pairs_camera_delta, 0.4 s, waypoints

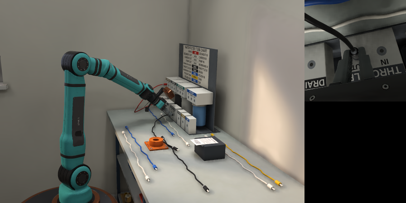R 116 79 2086, 70 63 33, -24 -22 94, 13. Camera 623, 0 -97 -24

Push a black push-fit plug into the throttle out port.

position x=+12 y=+0 z=+3 rotation rx=+0.3 ry=+0.1 rz=-0.2 grip=-13
